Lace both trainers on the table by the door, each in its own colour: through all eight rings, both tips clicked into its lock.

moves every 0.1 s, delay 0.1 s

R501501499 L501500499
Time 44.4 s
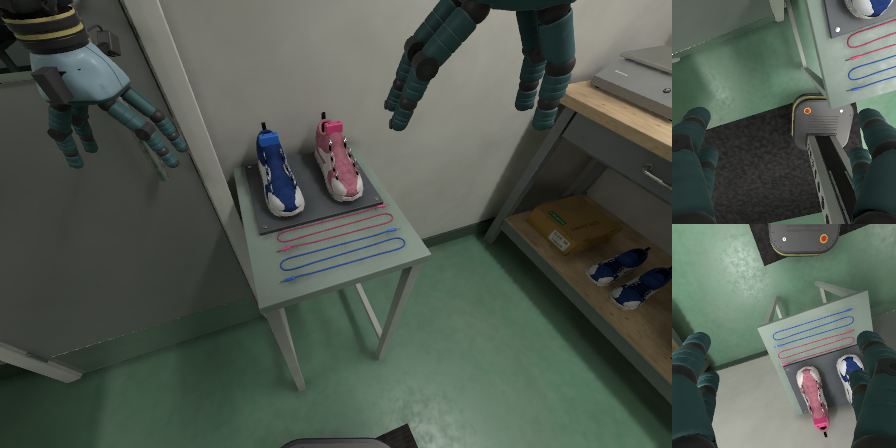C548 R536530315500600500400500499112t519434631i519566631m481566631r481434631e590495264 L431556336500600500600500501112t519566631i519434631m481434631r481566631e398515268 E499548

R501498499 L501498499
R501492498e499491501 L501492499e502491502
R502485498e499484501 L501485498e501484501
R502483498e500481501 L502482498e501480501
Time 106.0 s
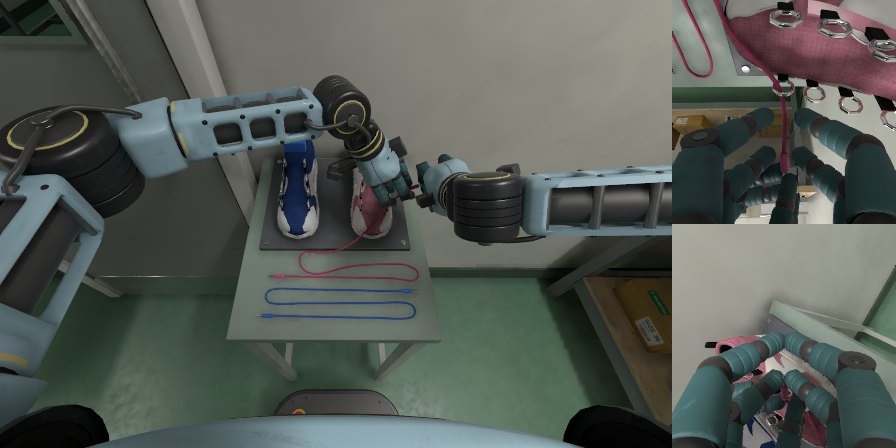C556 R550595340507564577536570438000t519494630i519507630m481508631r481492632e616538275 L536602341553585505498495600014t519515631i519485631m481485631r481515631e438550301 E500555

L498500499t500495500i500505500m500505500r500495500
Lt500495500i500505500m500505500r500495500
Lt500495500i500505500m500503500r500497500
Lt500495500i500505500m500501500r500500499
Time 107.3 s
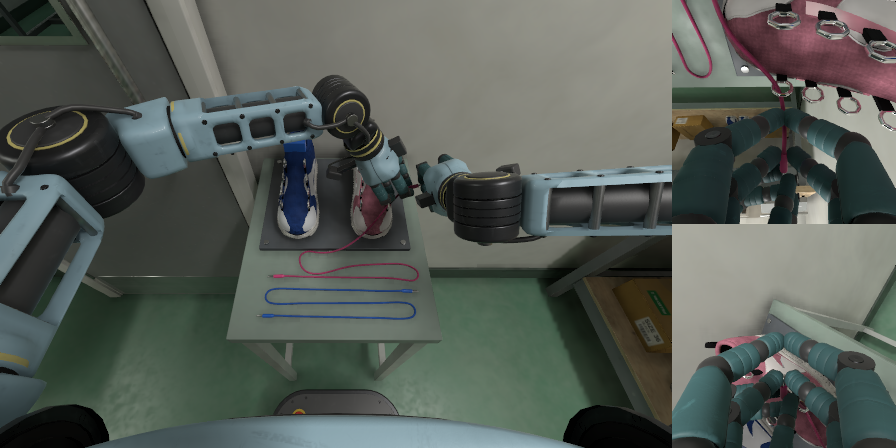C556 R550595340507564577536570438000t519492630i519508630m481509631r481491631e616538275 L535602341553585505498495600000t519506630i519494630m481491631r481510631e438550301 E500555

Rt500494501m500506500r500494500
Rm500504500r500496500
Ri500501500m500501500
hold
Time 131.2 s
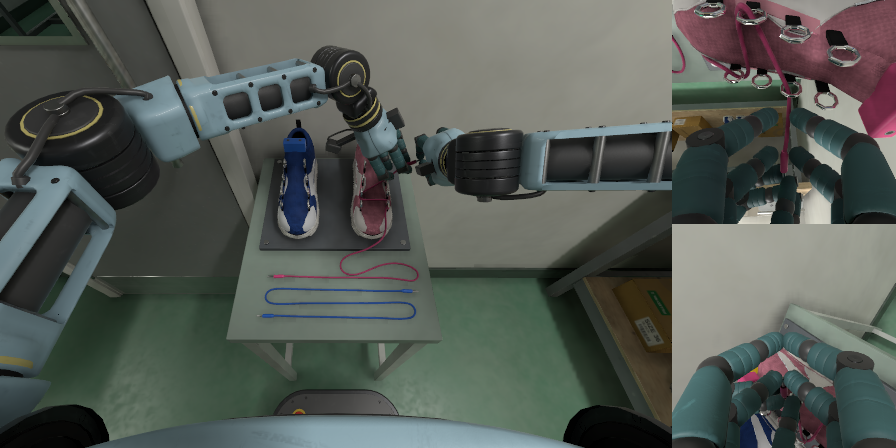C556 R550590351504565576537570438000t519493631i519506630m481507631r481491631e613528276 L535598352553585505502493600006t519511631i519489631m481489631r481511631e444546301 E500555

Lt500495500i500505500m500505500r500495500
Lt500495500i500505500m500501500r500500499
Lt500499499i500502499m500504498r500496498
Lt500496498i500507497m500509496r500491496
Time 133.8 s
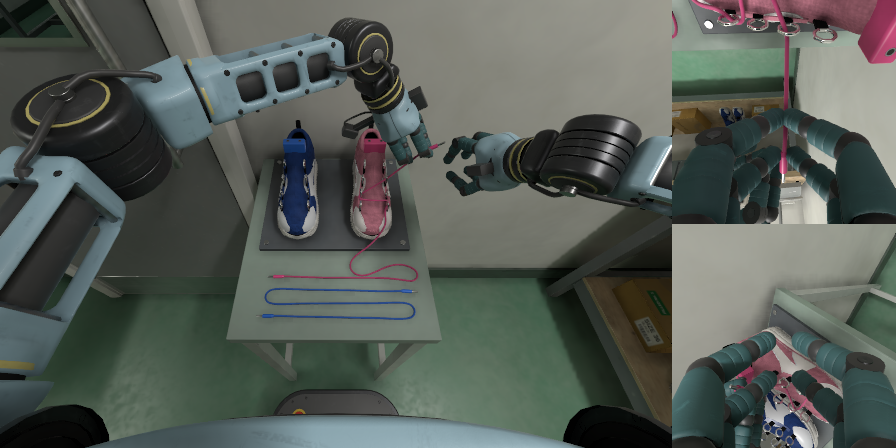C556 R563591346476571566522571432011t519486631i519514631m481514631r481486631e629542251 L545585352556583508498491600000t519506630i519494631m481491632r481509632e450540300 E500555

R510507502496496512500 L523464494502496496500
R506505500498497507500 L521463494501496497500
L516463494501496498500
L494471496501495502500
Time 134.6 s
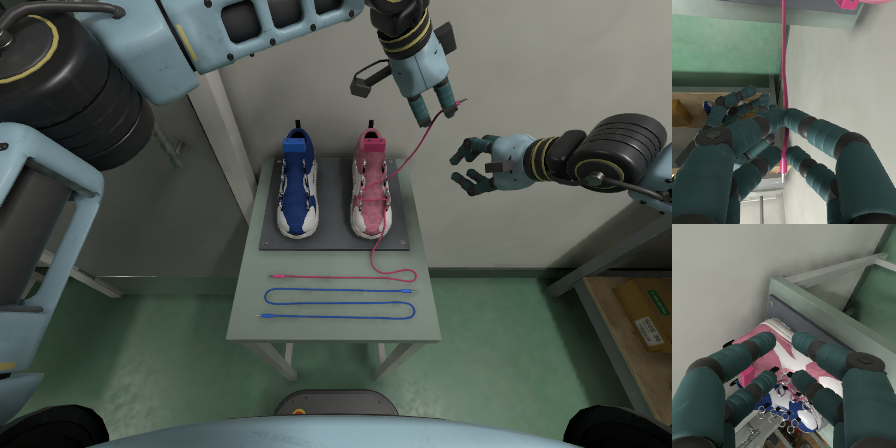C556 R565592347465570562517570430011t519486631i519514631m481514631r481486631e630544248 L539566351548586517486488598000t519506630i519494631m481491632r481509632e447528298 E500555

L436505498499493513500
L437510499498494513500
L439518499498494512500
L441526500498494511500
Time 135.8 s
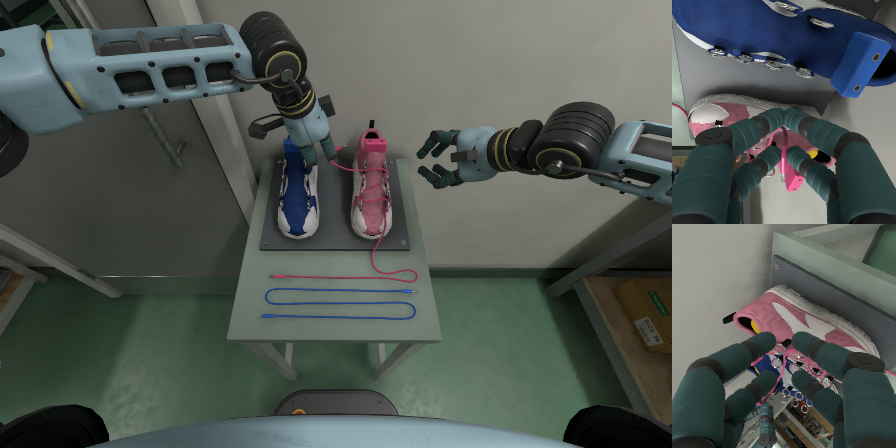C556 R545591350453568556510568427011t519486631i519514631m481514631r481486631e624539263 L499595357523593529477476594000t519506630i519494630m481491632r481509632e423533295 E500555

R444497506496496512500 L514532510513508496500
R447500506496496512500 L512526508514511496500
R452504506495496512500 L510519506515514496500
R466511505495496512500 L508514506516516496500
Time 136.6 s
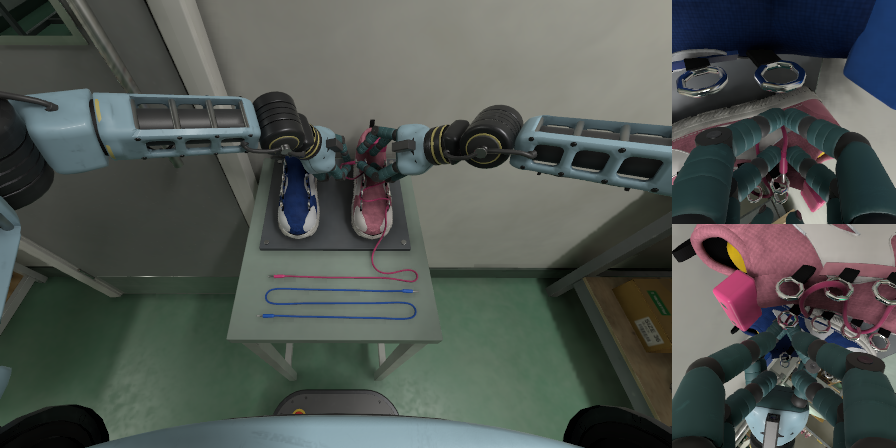C556 R521596355431557544501561421011t519486631i519514631m481514631r481486631e614543278 L507607364542577547502447585000t519506630i519494630m481491632r481509632e420542296 E500555

hold
hold
hold
hold
hold
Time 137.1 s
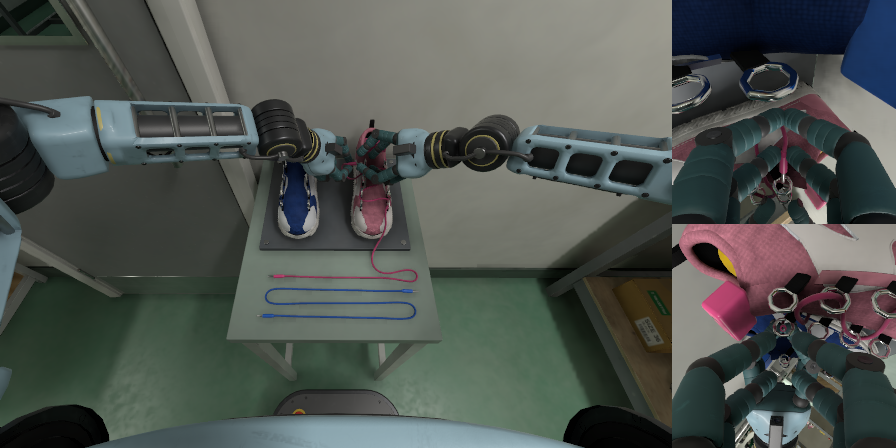C556 R521597356429556543499561421011t519486631i519514631m481514631r481486631e614545278 L507607364544576548504445583000t519506630i519494630m481491632r481509632e420543296 E500555

L500501497
L501501497
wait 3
R499501497 L500501497500501499500
R499502498 L500500496500501498500
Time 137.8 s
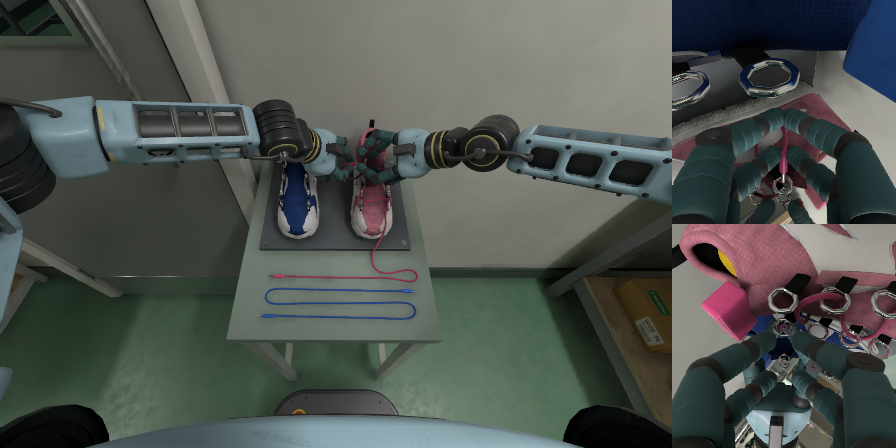C556 R521597356429556543499561421011t519486631i519514631m481514631r481486631e614545278 L507607364544576548504445583000t519506630i519494630m481491632r481509632e420543296 E500555

L503499496
R498502499 L505498495
L507498495
R499502498 L508498495
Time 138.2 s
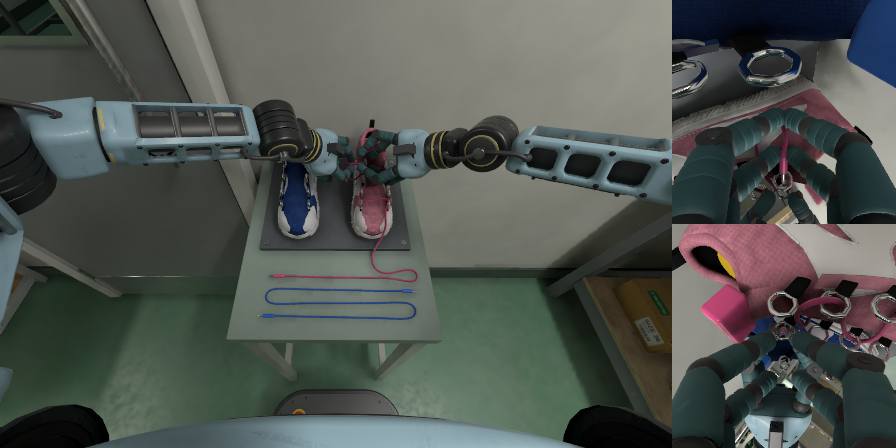C556 R521598356429556543499561421011t519486631i519514631m481514631r481486631e614545279 L509607363546575548504445583000t519506630i519494630m481491632r481509632e421543296 E500555

R499502498 L508497494
R499502499 L508497494
R499502499 L507497495
R499502498 L505498496
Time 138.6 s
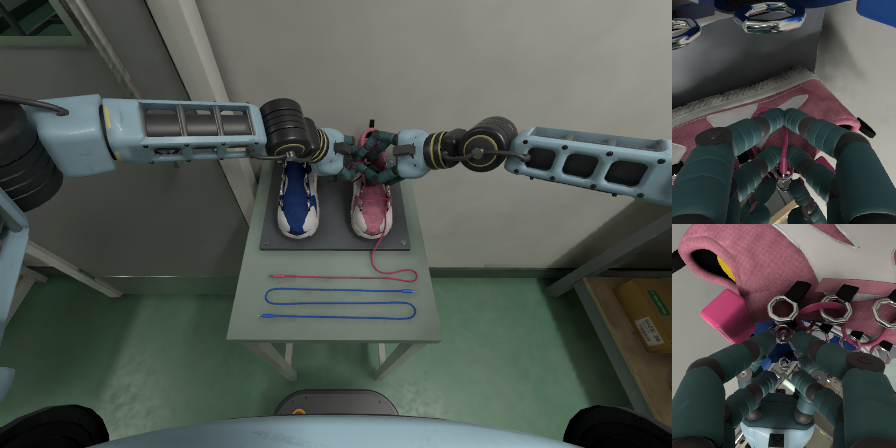C556 R521598357429556543499561420011t519486631i519514631m481514631r481486631e614546279 L512606362546575547504445583000t519506630i519494630m481491632r481509632e422543297 E500555

R499502498 Le511500504
L501500496
L501500496
hold
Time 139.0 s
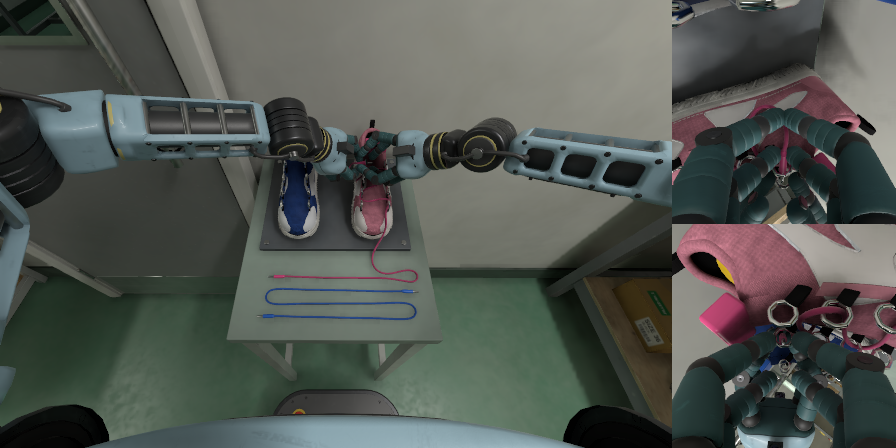C556 R522599357429556543499561420011t519486631i519514631m481514631r481486631e614546279 L513605362546575548504445583000t519506630i519494630m481491632r481509632e423541297 E500555

hold
hold
hold
hold
R500500496
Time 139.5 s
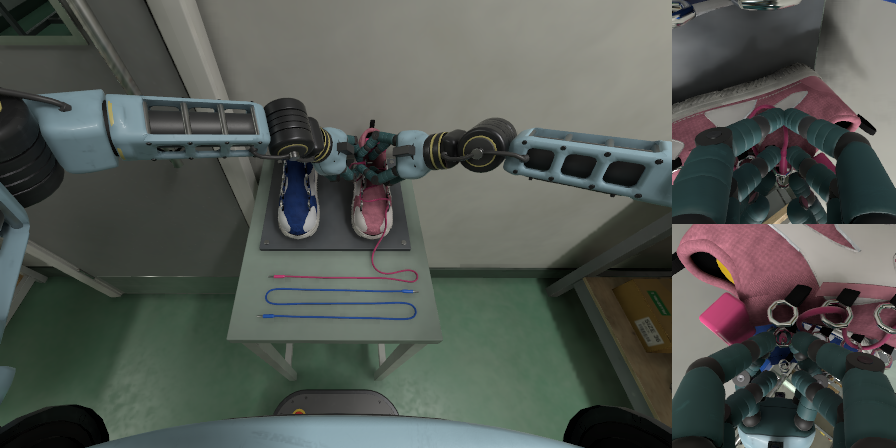C556 R522599357429556543499561420011t519486631i519514631m481514631r481486631e614546279 L513606362546575548504445583000t519506630i519494630m481491632r481509632e423541297 E500555

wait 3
R498500497
R497500497
R496499497501501501500
hold
hold
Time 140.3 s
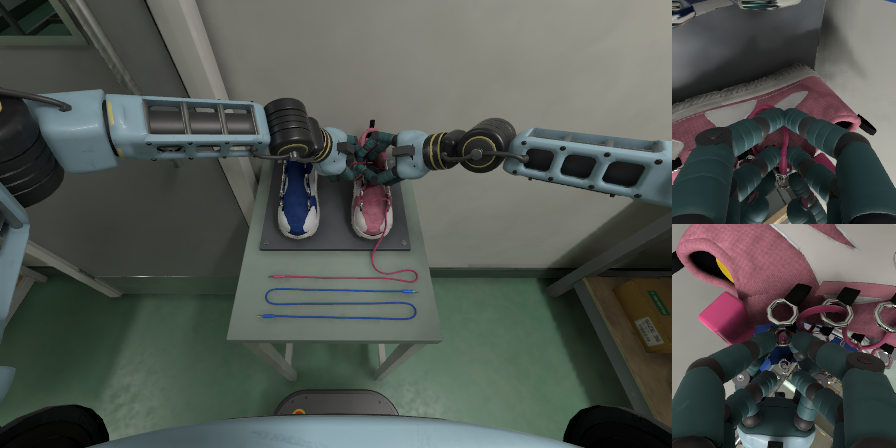C556 R521599357429555544498561421011t519486631i519514631m481514631r481486631e614546279 L513606362546575548504445583000t519506630i519494630m481491632r481509632e423541297 E500555

R499500497
R499500497500500499500
hold
hold
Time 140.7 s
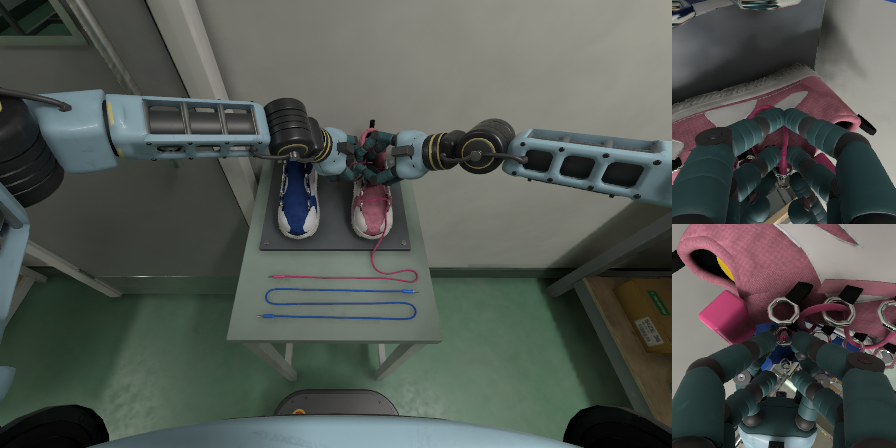C556 R521599357429555544498561421011t519486631i519514631m481514631r481486631e614546279 L513606362546575548504445583000t519506630i519494630m481491632r481509632e423541297 E500555

R500501496t500506500i500495500m500495500r500504500
hold
Rt500506500i500495500m500495500r500504500
R499500496t500506500i500495500m500495500r500504500
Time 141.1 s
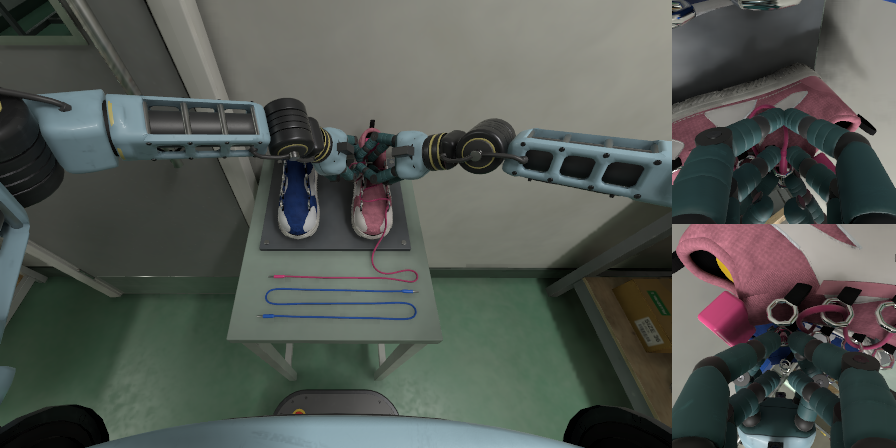C556 R521599357429556544499561421003t519491631i519510631m481511631r481489631e614546279 L513606362546575548504445583000t519506630i519494630m481491632r481509632e423541297 E500555

Rt500501499i500495500m500495500r500504500
Rt500500499i500499500m500495500r500504500
Ri500500499r500504500
Rt500506498i500495497m500496498r500503498
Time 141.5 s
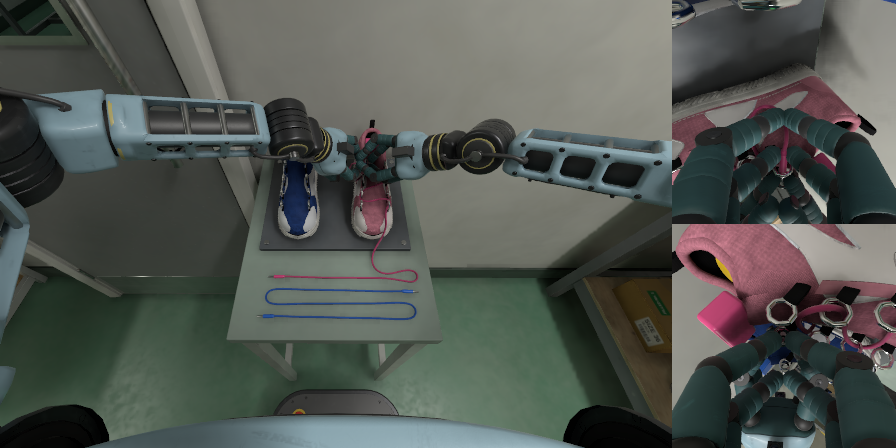C556 R521599357429556544499561421001t519491631i519509632m481506632r481492631e614546279 L513606362546575548504445583000t519506630i519494630m481491632r481509632e423541297 E500555

Ri500493497m500496497r500504498
hold
Rm500496498
hold
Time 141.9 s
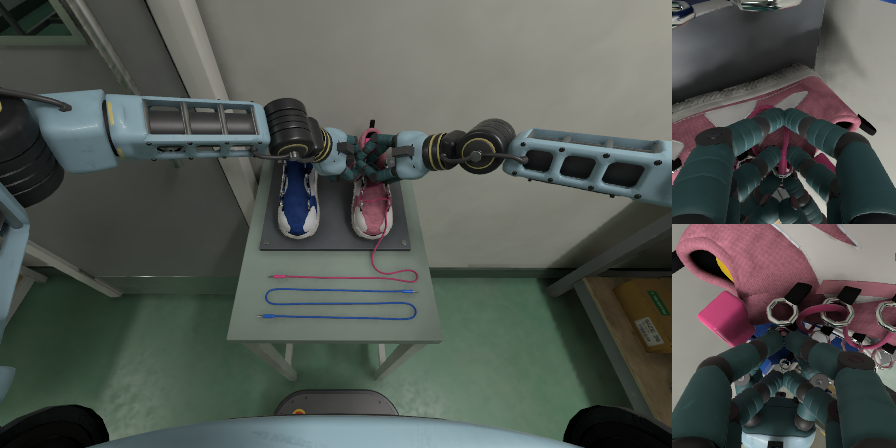C556 R521599357429555544499561421000t519492631i519508631m481506631r481493631e614546279 L513606362546575548504445583000t519506630i519494630m481491632r481509632e423541297 E500555

hold
hold
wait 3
Rt500503499i500497499m500498499r500502499
Rt500501500i500501500m500500499r500501500
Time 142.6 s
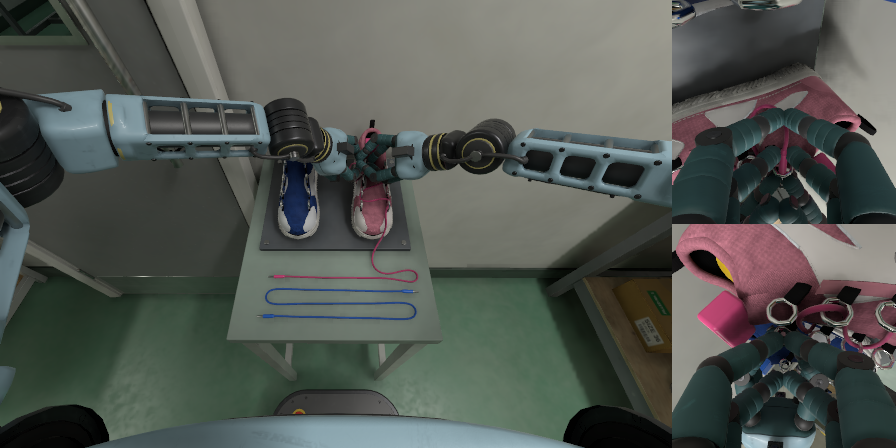C556 R521599357429555544499561421000t519492631i519508631m481506631r481493631e614546279 L513606362546575548504445583000t519506630i519494630m481491632r481509632e423541297 E500555

Rt500498500i500502500m500502500r500498500
Rt500495500i500504500m500504500r500495500
Rt500493499i500506499m500506500r500494500
Ri500504499m500506500
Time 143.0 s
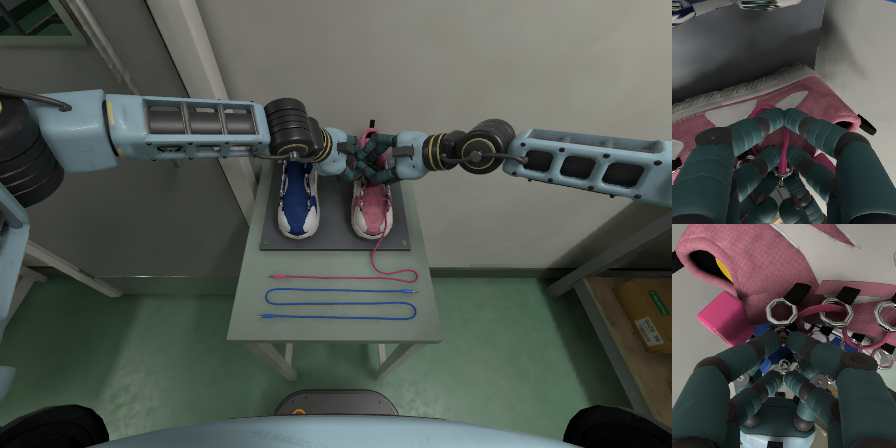C556 R521599357429556544499561421007t519488631i519512631m481509631r481489631e614546279 L513606362546575548504445583000t519506630i519494630m481491632r481509632e423541297 E500555

Rt500498500i500502500
hold
R499500497501501500500
hold
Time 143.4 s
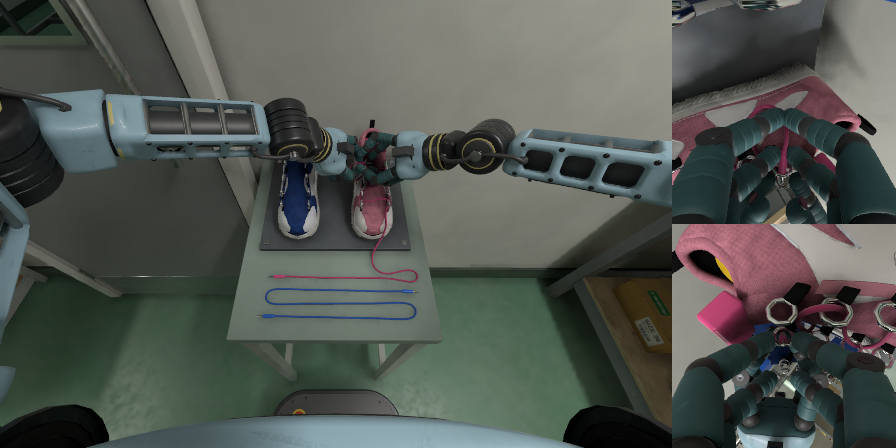C556 R521599357429555544498561421012t519486631i519514631m481514631r481486631e614546279 L513606362546575548504445583000t519506630i519494630m481491632r481509632e423541297 E500555

hold
R499500496500500500500
hold
hold
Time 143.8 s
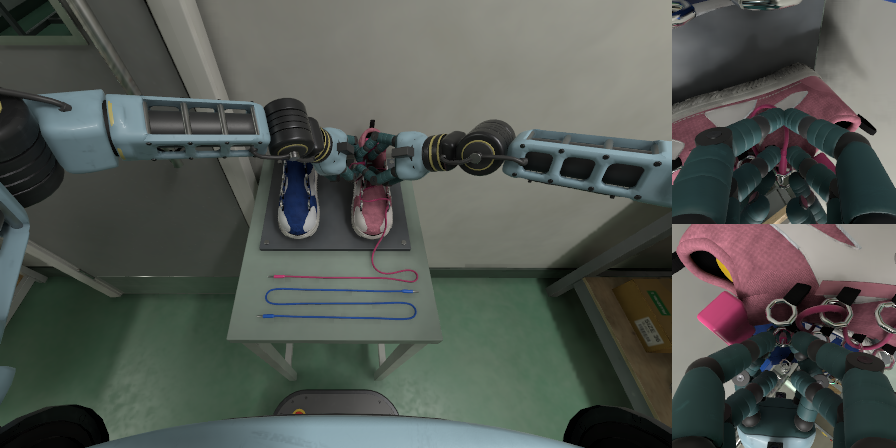C556 R521599357429555545498561421011t519486631i519514631m481514631r481486631e614545279 L513606362546575548504445583000t519506630i519494630m481491632r481509632e423541297 E500555

hold
R498499496501501500500
R497498496501501501500
R497498495
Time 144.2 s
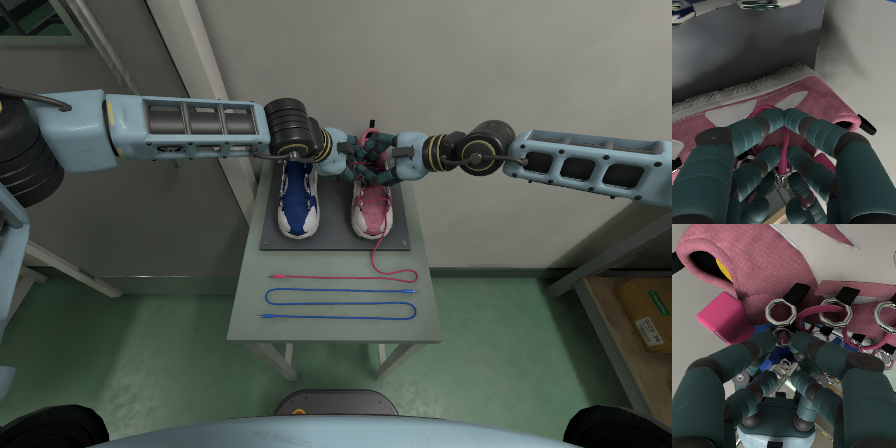C556 R521599357429555545497561421011t519486631i519514631m481514631r481486631e614545279 L513606362546575548504445583000t519506630i519494630m481491632r481509632e423541297 E500555

hold
hold
hold
Rt500506500i500495500m500496500r500505500
R498500497
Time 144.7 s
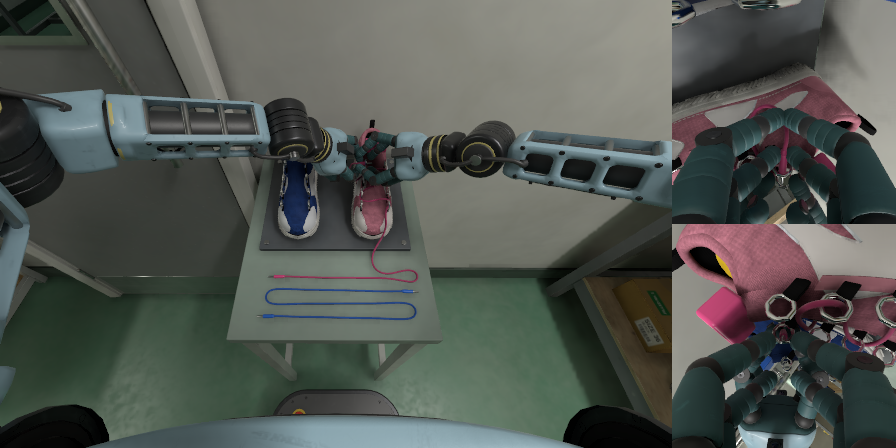C556 R521599356429554545497562421011t519486631i519514631m481514631r481486631e614545278 L513606362546575548504445583000t519506630i519494630m481491632r481509632e423541297 E500555

Rt500506500i500495500
Rt500506500i500495500m500496500r500505500
Rt500501500i500495500m500496500r500505500
Ri500500499m500496500
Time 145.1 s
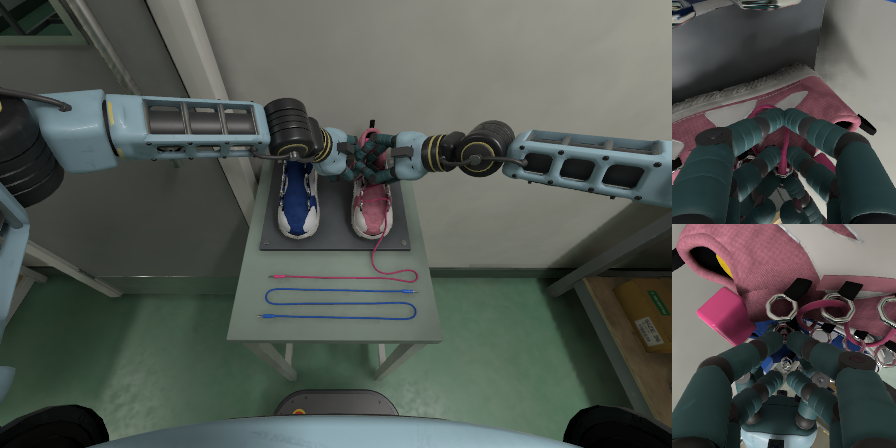C556 R521598357429554545497562421001t519492632i519509632m481508631r481493631e614545279 L513606362546575548504445583000t519506630i519494630m481491632r481509632e423541297 E500555

Ri500500499m500496500r500503500
Rt500506498i500494497m500497498r500504498
Ri500492498m500496498
Rt500506498
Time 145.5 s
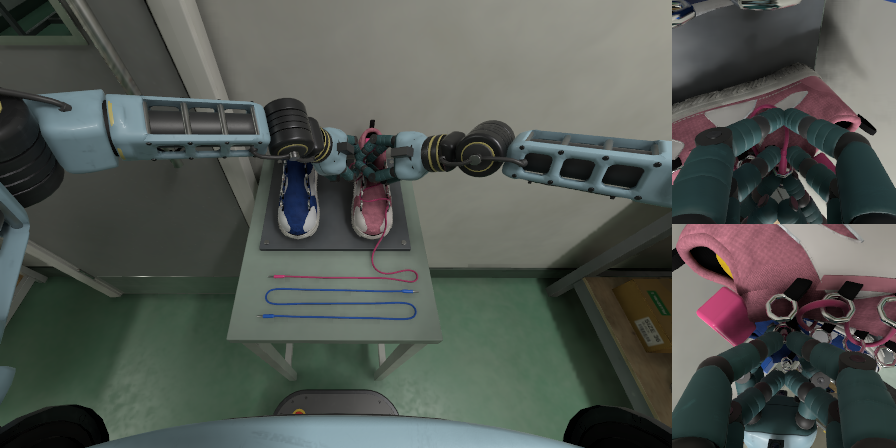C556 R521598357429554545497562421000t519493632i519509631m481507631r481494631e614545279 L513606362546575548504445583000t519506630i519494630m481491632r481509632e423541297 E500555

R499501496r500504498
hold
L500500497
hold
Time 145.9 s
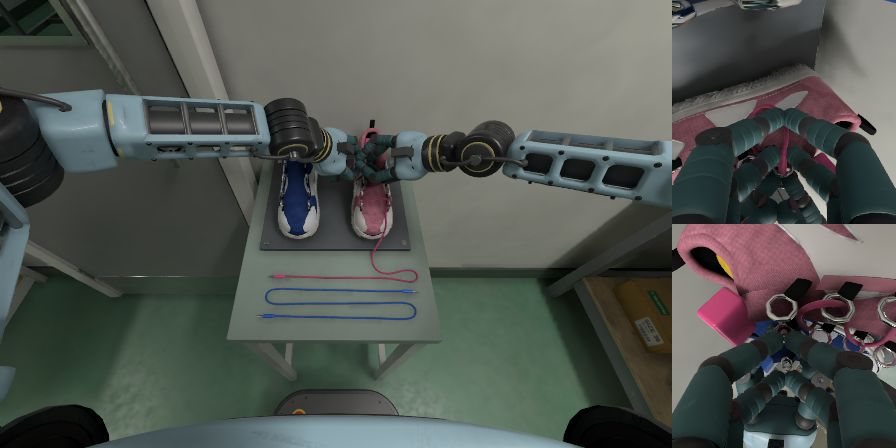C556 R521599357429554545497562421000t518493632i519508632m481507631r481494631e614545279 L513606362546575548504445583000t519506630i519494630m481491632r481509632e423541297 E500555

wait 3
Lt500497499i500506497m500509496r500491496
Lt500503500i500499499m500502498r500499498
Lt500508500i500492500m500496499r500505499
Lt500508501i500491501m500495500r500506500
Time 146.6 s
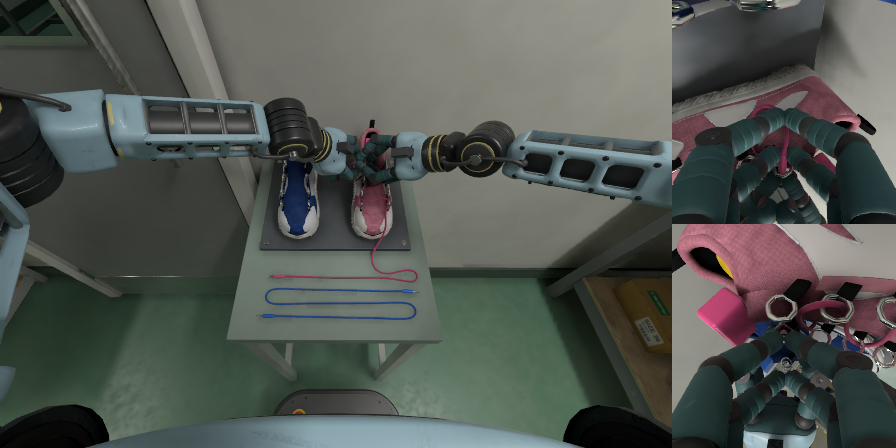C556 R521599357429554545497562421000t518493632i519508632m481507631r481494631e614545279 L513605362546575548504445583000t519508630i519493630m481490631r481510631e423541297 E500555

Lm500494500r500505500
Lm500497500
Lr500501500
Lt500501500
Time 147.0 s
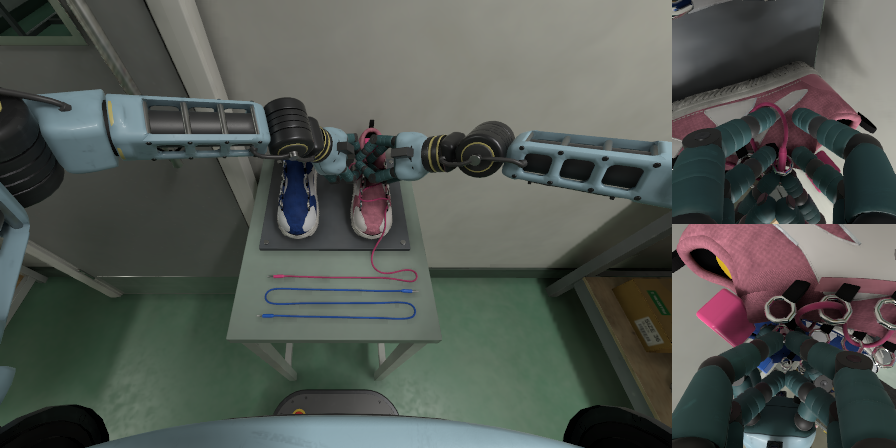C556 R521599357429554545497562421000t519493632i519508632m481507631r481494631e614545279 L513605362546575547504445583014t519515631i519485631m481485631r481515631e423541297 E500555

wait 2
L497500497
R498500497 L495499496
R500499496 L492498495
R503498495 L490497495500501500500
R506496494 L487496495501502500500
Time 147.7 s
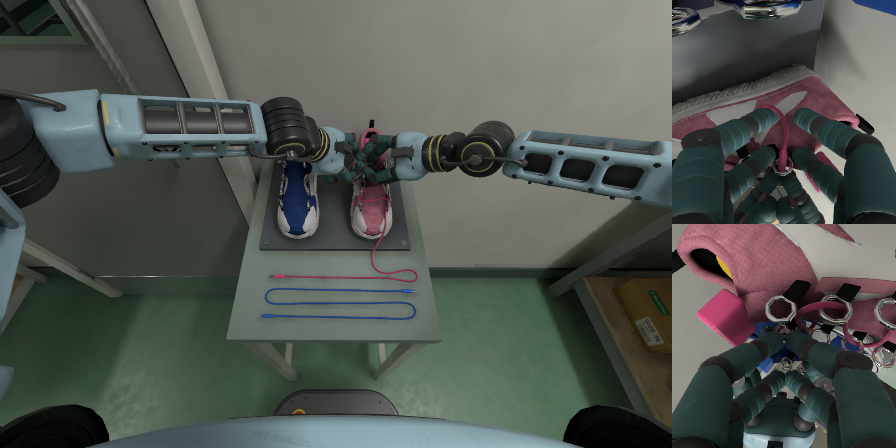C556 R521599357429554545497562421000t519493632i519508632m481507631r481494631e614545278 L511605362546575547504445583014t519515631i519485631m481485631r481515631e421541296 E500555

R509494492 L486494495502504499500
R513491491497502501500 L485493494504507499500
R517489490494504502500 L485491494506510498500
R519486489489507503500 L487490493507512498500
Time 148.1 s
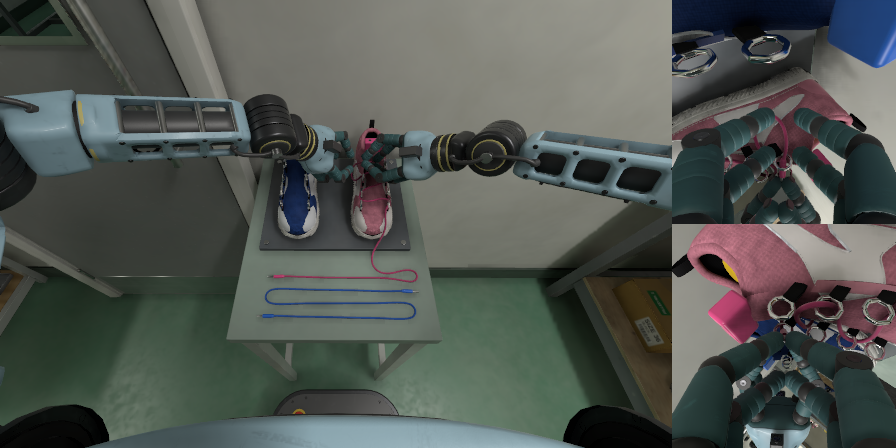C556 R525596355429554545495560420000t519493632i519508632m481507631r481494631e618545274 L506602361549573547508442581014t519515631i519485631m481485631r481515631e415541293 E500555

R521484488486509504500 L489490493507513497500
R522482488484510505500 L494491492507513497500
R523482488483511506500 L498492491507513497500
R520486490484508509500 L503492490508513497500
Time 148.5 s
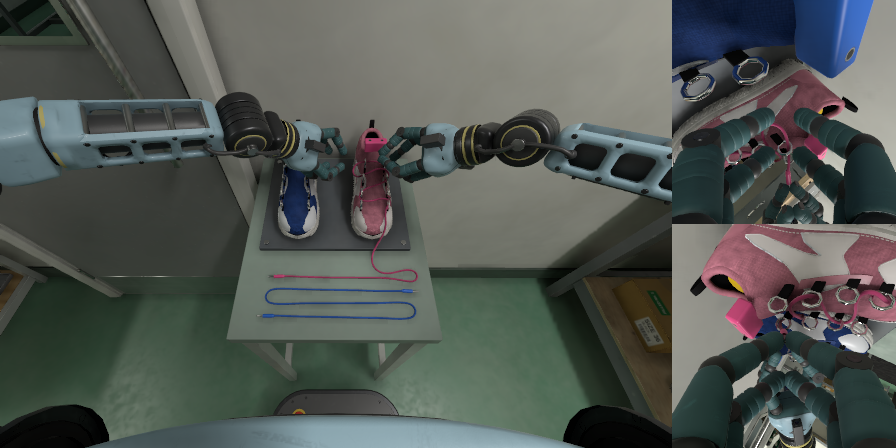C556 R532591352431557544485548414000t519493632i519508632m481507631r481494631e621544269 L503599360558568545517436575014t519515631i519485631m481485631r481515631e410541291 E500555

R514489493486505513500 L507492489508513497500
R508494496489502517500 L509492490508513498500
R502497498491499519500 L511492490507513498500
R500500500493498521500 L512492490507513497500
